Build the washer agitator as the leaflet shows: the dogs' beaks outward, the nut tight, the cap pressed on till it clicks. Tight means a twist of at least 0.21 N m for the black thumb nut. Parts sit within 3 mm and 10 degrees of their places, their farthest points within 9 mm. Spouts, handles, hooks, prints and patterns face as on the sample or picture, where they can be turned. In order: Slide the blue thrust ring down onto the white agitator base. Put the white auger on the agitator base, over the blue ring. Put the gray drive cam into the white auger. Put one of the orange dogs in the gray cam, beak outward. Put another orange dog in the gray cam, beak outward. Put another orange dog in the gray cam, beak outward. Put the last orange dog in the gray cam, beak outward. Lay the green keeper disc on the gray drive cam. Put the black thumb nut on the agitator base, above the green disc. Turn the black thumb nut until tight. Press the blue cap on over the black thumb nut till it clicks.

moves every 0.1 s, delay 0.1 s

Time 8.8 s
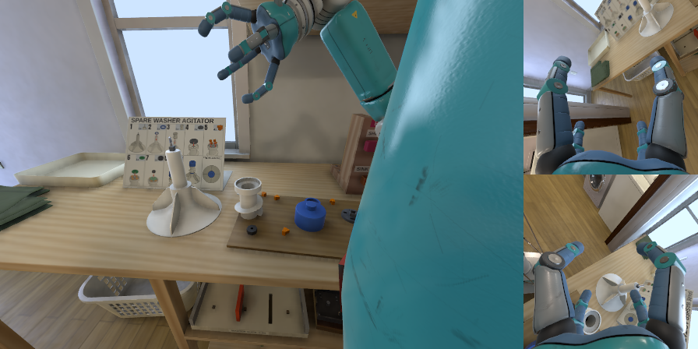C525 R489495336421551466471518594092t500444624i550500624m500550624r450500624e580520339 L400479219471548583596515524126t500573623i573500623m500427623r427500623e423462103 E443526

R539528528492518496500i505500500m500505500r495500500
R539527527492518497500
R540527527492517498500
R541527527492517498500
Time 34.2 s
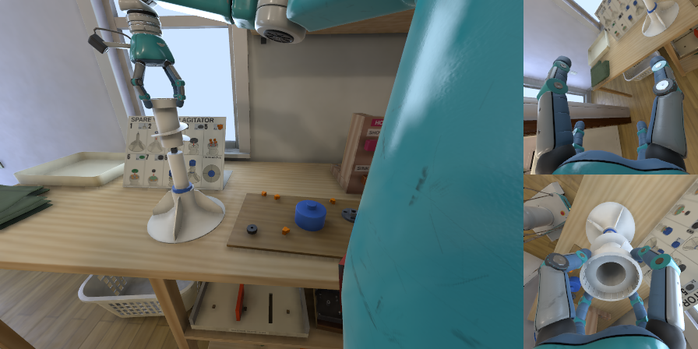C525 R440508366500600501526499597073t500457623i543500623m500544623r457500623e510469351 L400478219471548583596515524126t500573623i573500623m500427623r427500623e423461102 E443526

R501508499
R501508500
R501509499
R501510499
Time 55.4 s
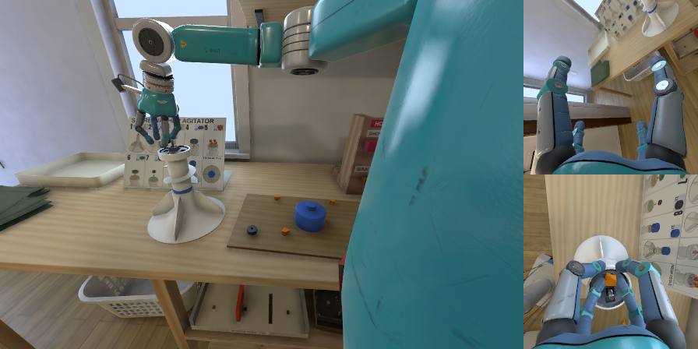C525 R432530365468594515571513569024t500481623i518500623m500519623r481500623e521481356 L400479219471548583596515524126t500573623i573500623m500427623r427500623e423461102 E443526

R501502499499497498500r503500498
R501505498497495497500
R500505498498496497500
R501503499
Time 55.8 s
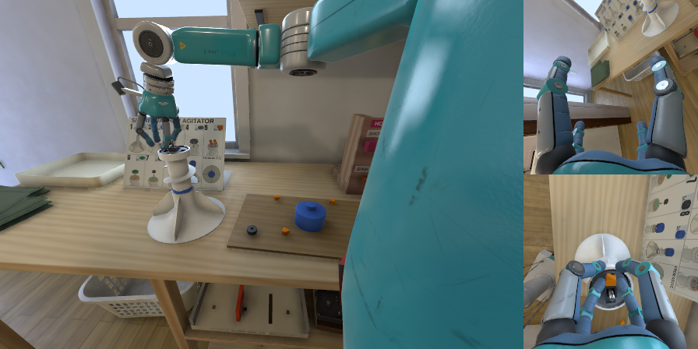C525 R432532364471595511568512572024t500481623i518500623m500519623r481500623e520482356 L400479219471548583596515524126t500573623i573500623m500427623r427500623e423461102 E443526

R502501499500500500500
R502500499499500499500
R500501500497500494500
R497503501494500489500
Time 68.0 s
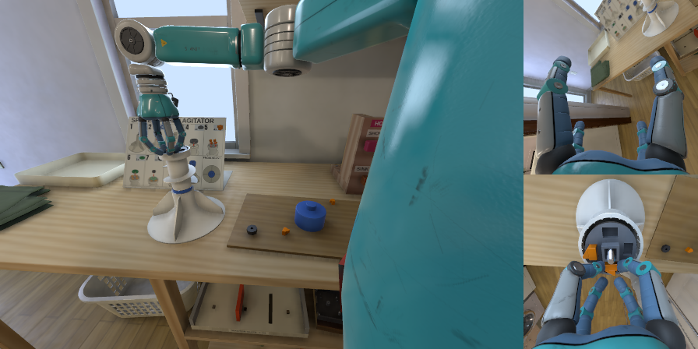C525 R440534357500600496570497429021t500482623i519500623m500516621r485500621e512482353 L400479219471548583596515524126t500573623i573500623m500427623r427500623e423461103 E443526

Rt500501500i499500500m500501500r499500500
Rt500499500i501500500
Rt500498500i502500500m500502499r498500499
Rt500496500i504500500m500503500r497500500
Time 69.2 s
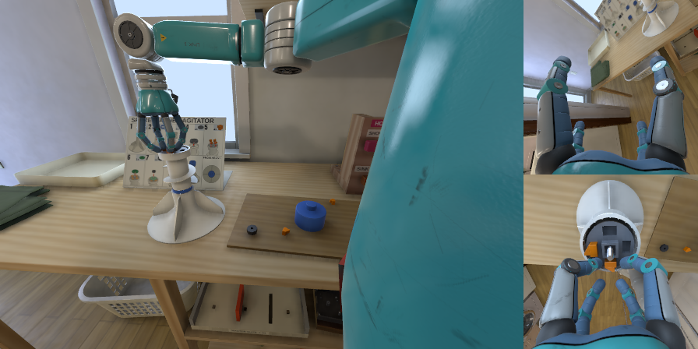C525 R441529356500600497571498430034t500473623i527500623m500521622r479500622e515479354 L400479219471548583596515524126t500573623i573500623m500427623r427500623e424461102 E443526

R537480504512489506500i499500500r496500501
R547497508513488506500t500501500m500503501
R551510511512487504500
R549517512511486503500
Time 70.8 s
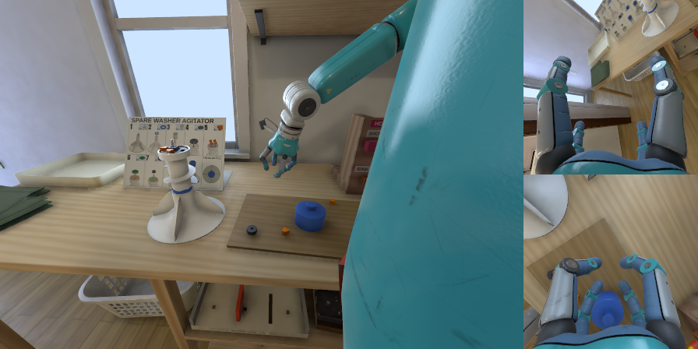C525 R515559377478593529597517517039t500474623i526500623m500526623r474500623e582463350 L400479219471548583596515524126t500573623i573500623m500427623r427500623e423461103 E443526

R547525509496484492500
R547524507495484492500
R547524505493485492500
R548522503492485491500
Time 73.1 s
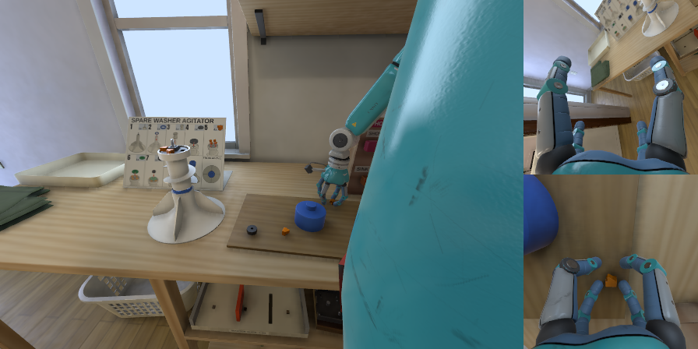C525 R558587380495600501581504559039t500474623i526500623m500526623r474500623e584471350 L400479219471548583596515524126t500573623i573500623m500427623r427500623e423461103 E443526

R500499500t500504500i496500500m500496500r504500500
Rt500505500i495500500m500495500
Rt500505500i495500500m500495500r504500500
R500499500t500505500i495500500m500495500r505500500
Rt500503499i495500499m500495499r504500499
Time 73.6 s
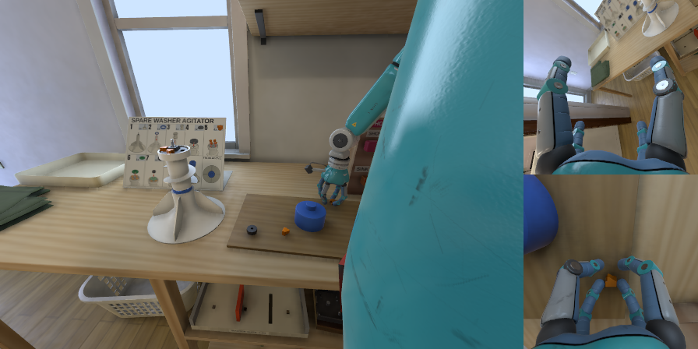C525 R558587380495600501581504559028t500479623i521500623m500521623r478500623e584471350 L400479219471548583596515524126t500573623i573500623m500427623r427500623e423461103 E443526

Rt500509496i487500494m500488494r512500495
R500498500t500501500i499500500m500499500r502500500
R500493500t500499501
R500488500
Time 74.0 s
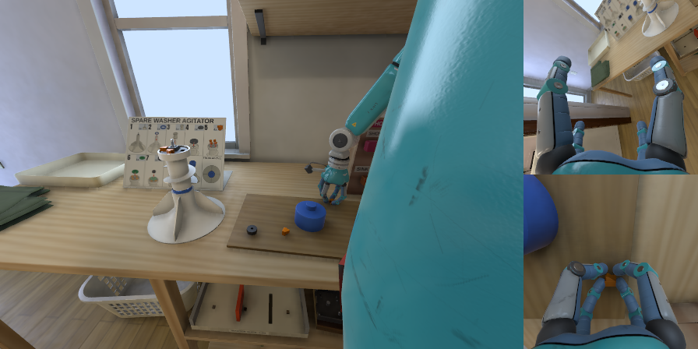C525 R558586380495600501581504559023t500483622i516500622m500519623r480500623e584471350 L400479219471548583596515524126t500573623i573500623m500427623r427500623e423461102 E443526

R500486500
R500487500r502500500
R500492500
Rm500498500
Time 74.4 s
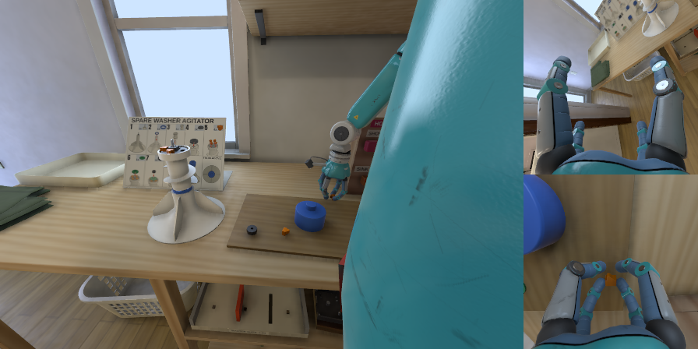C525 R558581380495600501581504559025t500482623i518500623m500520624r480500624e585467349 L400479219471548583596515524126t500573623i573500623m500427623r427500623e423461103 E443526

Rr502500500
hold
Rm500498499r503500499
hold
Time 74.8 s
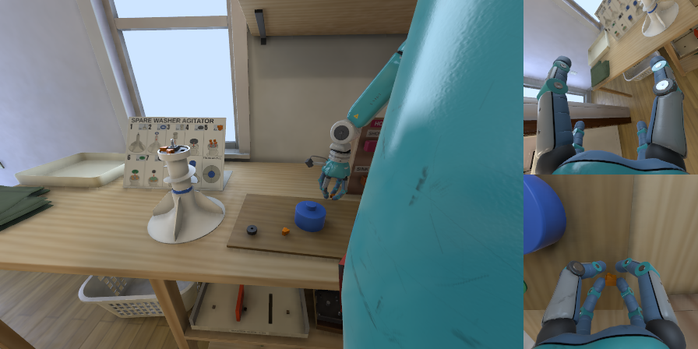C525 R558581380495600501581504559025t500482623i518500623m500520624r480500624e585467349 L400479219471548583596515524126t500573623i573500623m500427623r427500623e423461103 E443526

R500499499m500497498
R493496500502502501500m500497499
R483493501504505502500m500497499
R469488502506509503500r503500498
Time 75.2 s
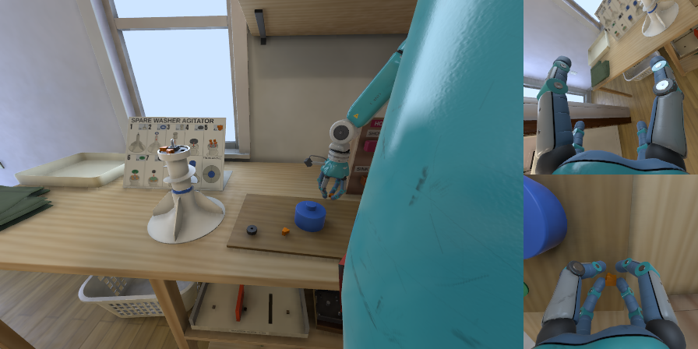C525 R554580380494600503583503556024t500482623i518500623m500519623r481500624e585466349 L400479219471548583596515524126t500573623i573500623m500427623r427500623e423461103 E443526

R457484502508513505500
R450480502509515506500
R449477502509516507500
R450475502508517507500
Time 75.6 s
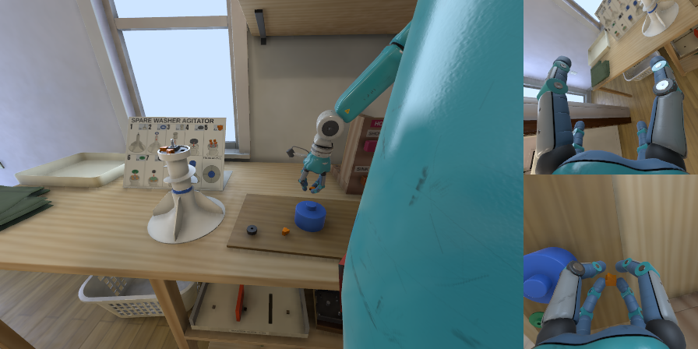C525 R534572381488598517592505539024t500482623i518500623m500519623r481500623e583465350 L400479219471548583596515524126t500573623i573500623m500427623r427500623e423461103 E443526

R451474502507517507500
R451473501507517507500m500497498e486503507
R451472500506517507500
R452470500504517507500m500496498
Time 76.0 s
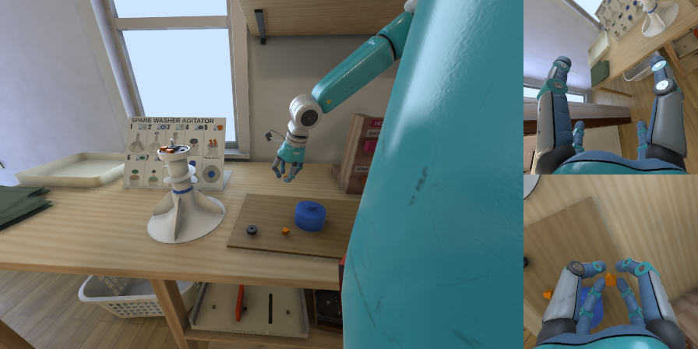C525 R513561382484594530598512516024t500482623i518500623m500519623r481500623e577467353 L400479219471548583596515524126t500573623i573500623m500427623r427500623e423461103 E443526

R453471500502517507500
R453471499502517506500
R452470498501517506500
R452470497499516506500m500496499
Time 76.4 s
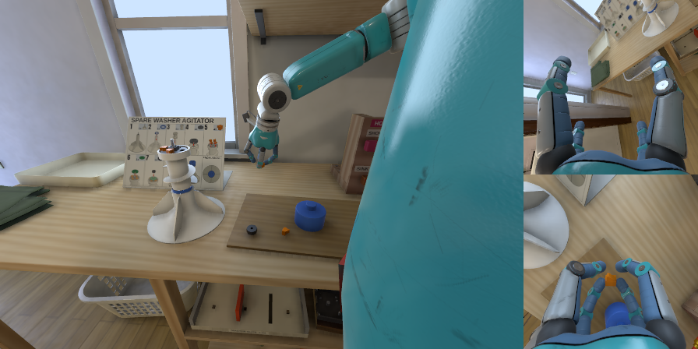C525 R493549382484592537598520492024t500482623i518500623m500519623r481500623e567471357 L400479219471548583596515524126t500573623i573500623m500427623r427500623e423461103 E443526

R452471496497516506500
R452472495496516506500
R453473494495516505500r503500499
R452473493494516505500m500497499
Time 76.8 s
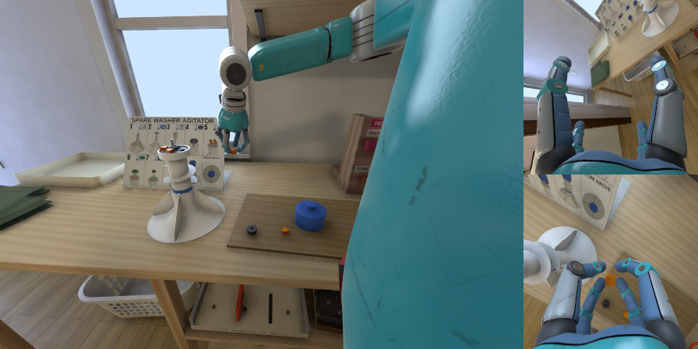C525 R472537380485592535591527468024t500482623i518500623m500519623r481500623e551475360 L400479219471548583596515524126t500573623i573500623m500427623r427500623e423461103 E443526

R451474491494516505500
R450477490493516505500
R451480489492515505500
R456486489492513505500
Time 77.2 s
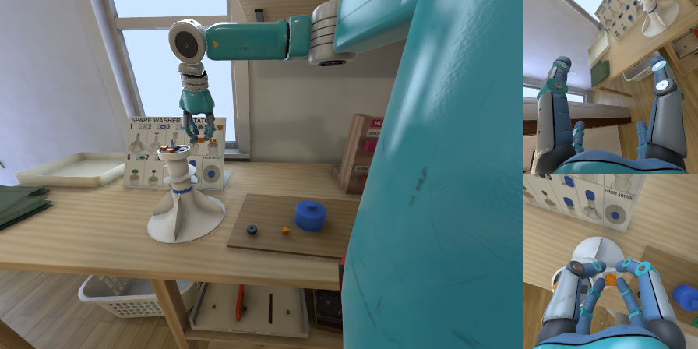C525 R450527376486595528578528445024t500482623i518500623m500519623r481500623e530477359 L400479219471548583596515524126t500573623i573500623m500427623r427500623e423461103 E443526

R465494489494511504500
R480504493496507502500
R493512498m500497500r503500500
R500511500
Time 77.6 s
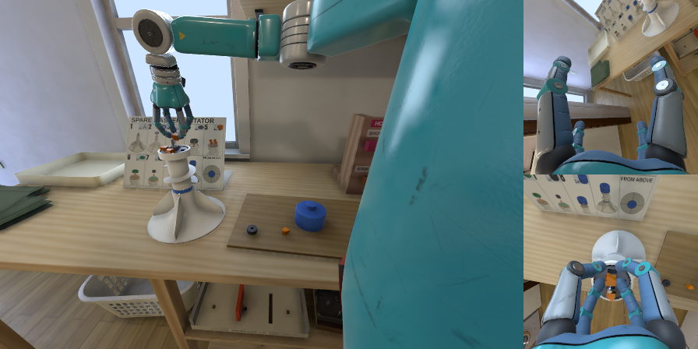C525 R440528373486596524571527435024t500482623i518500623m500519623r481500623e520479356 L400479219471548583596515524126t500573623i573500623m500427623r427500623e424461103 E443526

hold
Rm500496499r504500499
hold
Rm500496498
Rr504500498
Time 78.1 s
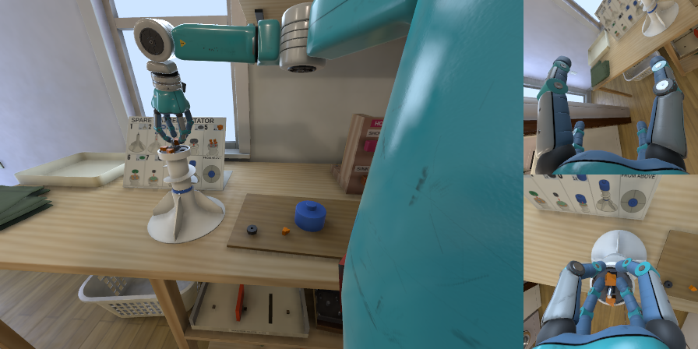C525 R440530373485596524571527435024t500482623i518500623m500519624r481500624e520480356 L400479219471548583596515524126t500573623i573500623m500427623r427500623e423461103 E443526

hold
R502498500
hold
hold
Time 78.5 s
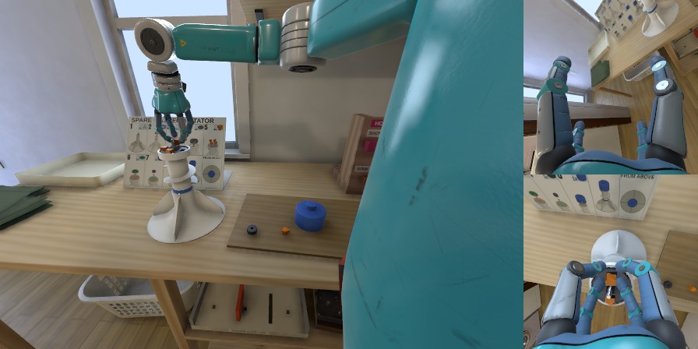C525 R441529373485596524571527435024t500482623i518500623m500519623r481500623e521480356 L400479219471548583596515524126t500573623i573500623m500427623r427500623e423461103 E443526

R500499499
Rm500497498
R500500499
R500503500
R499505500
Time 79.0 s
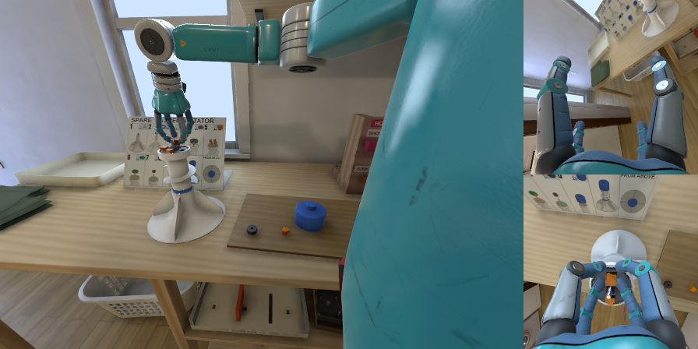C525 R440530373486596524571527435024t500482623i518500623m500519623r481500623e520480356 L400479219471548583596515524126t500573623i573500623m500427623r427500623e423461103 E443526

R499504499500500501500r503500498
R500502499
R502500499
R502500499498500498500m500496499
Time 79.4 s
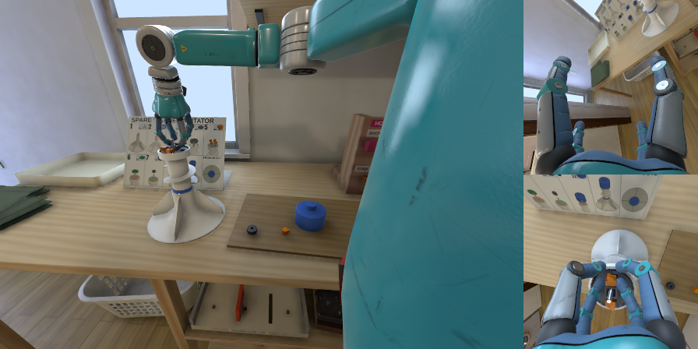C525 R440532373485596524571527435024t500482623i518500623m500519623r481500623e521481356 L400479219471548583596515524126t500573623i573500623m500427623r427500623e423461103 E443526

R501502501492500494500
R498504502488500492500
R498504503488500492500
R499503502490500494500
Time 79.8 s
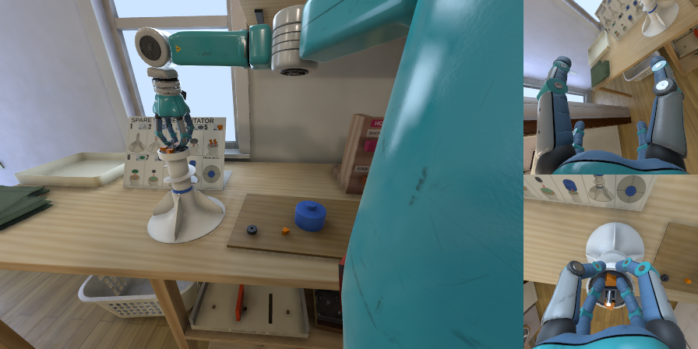C525 R440534374494599510573511432023t500482623i518500623m500518623r481500623e514482353 L400479219471548583596515524126t500573623i573500623m500427623r427500623e424461102 E443526

Rr504500499
hold
hold
Rt500494500i506500500m500504500r498500499
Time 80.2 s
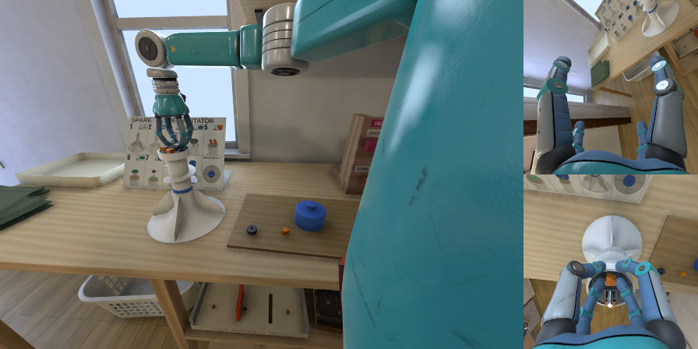C525 R440534374497600505573506432023t500482623i518500623m500518623r481500623e511482352 L400479219471548583596515524126t500573623i573500623m500427623r427500623e423461103 E443526

Rm500505500r496500499
Rm500506500r496500499
Ri503500500m500506501r496500500
R501496499m500507501r496500501
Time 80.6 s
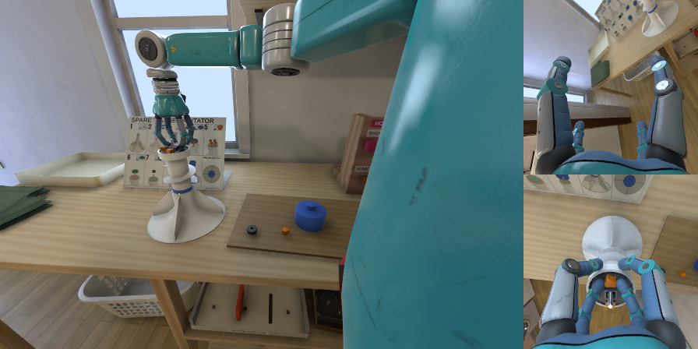C525 R440534374497600505573506432032t500476623i524500623m500521622r478500622e511482352 L400479219471548583596515524126t500573623i573500623m500427623r427500623e423461103 E443526

R501488499
R504477499502498502500t500498500i502500500m500505501r495500501
R512467496505495505500m500502501r498500501
R524470493508492508500m500500501
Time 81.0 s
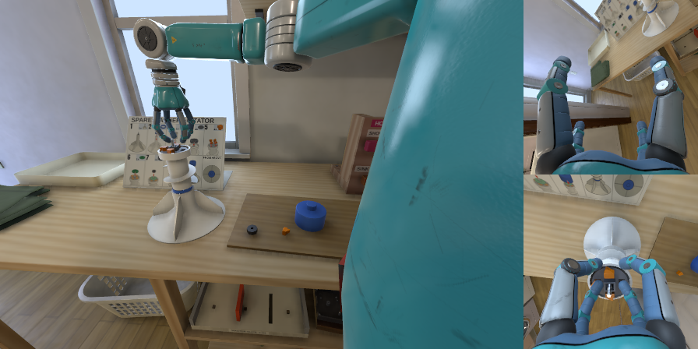C525 R442526373493599509575511435039t500474623i525500623m500527623r474500623e517478355 L400479219471548583596515524126t500573623i573500623m500427623r427500623e424461102 E443526

R538486489510490509500m500499500
R547503487510488508500
R547515485509487507500
R544522485508487505500
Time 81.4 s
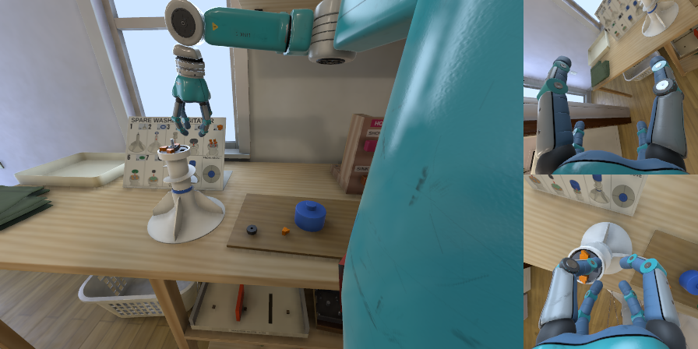C525 R459526368479596521582528450039t500474623i526500623m500526623r474500623e542476360 L400479219471548583596515524126t500573623i573500623m500427623r427500623e423461102 E443526

R542526485507487502500e547494498
R541529485506486500500
R540531486504486498500
R539532485503486496500
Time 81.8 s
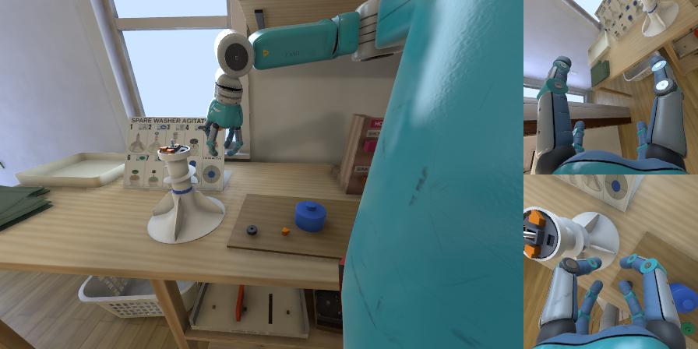C525 R477539362474593524590533470039t500474623i526500623m500526623r474500623e561474359 L400479219471548583596515524126t500573623i573500623m500427623r427500623e423461103 E443526

R538531485502485494500
R538532485500485492500
R537532484498486490500
R536532483497486489500
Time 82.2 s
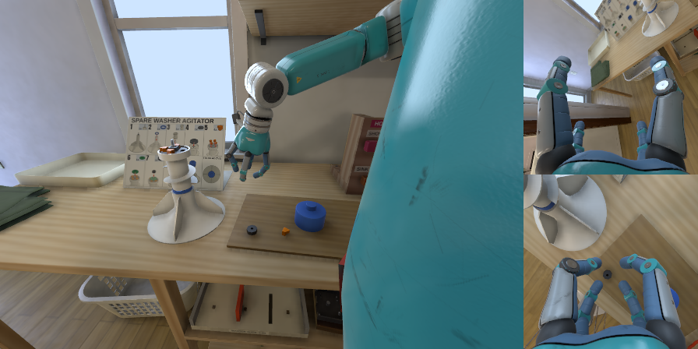C525 R493553355480596520597523491039t500474623i526500623m500526623r474500623e570474356 L400479219471548583596515524126t500573623i573500623m500427623r427500623e423461103 E443526

R535531483496487489500
R534530483495488488500
R533530483495488487500
R531531483494489487500
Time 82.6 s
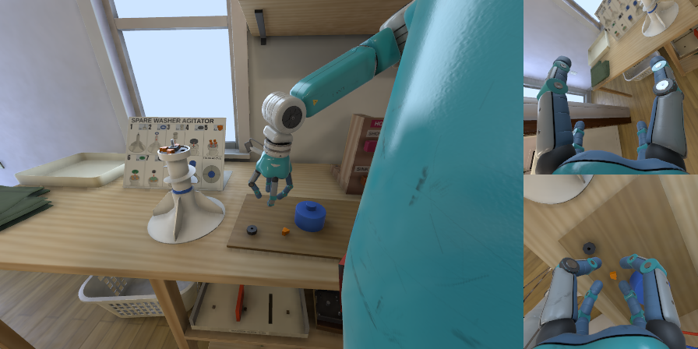C525 R508567348494599511599505509039t500474623i526500623m500526623r474500623e572477356 L400479219471548583596515524126t500573623i573500623m500427623r427500623e423461103 E443526

R528532483493489488500
R523529486493491490500e495515501
R514523491495494492500e492513502
R506514496497496495500
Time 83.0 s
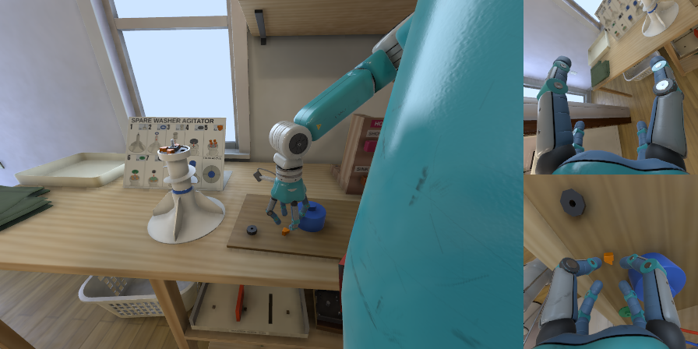C525 R518580342508600501597492522039t500474623i526500623m500526623r474500623e570484356 L400479219471548583596515524126t500573623i573500623m500427623r427500623e423461103 E443526

R502506499
hold
hold
hold
hold
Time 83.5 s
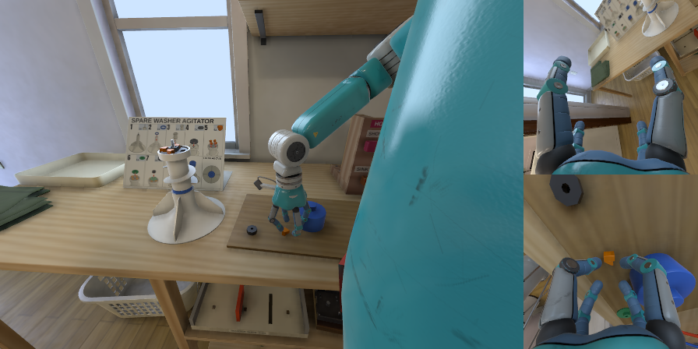C525 R518581342510600500597490524039t500474623i526500623m500526623r474500623e569485356 L400479219471548583596515524126t500573623i573500623m500427623r427500623e423461102 E443526

hold
R499498500
hold
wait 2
R501505498500502500500
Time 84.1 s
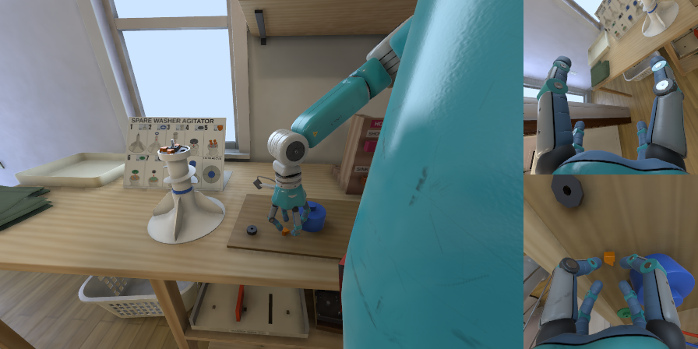C525 R518581342510600500597490524039t500474623i526500623m500526623r474500623e569485356 L400479219471548583596515524126t500573623i573500623m500427623r427500623e423461103 E443526

R502511497500504500500
R502512497
R501510498500501500500
R500505499
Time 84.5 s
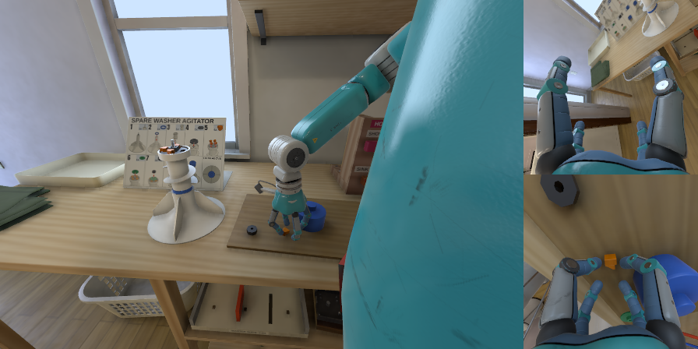C525 R519586341510600500597490520039t500474623i526500623m500526623r474500623e568489356 L400479219471548583596515524126t500573623i573500623m500427623r427500623e423461102 E443526

R500501500
hold
Rt500505500i495500500m500495500r506500500
hold
Rt500505500i495500500r506500500
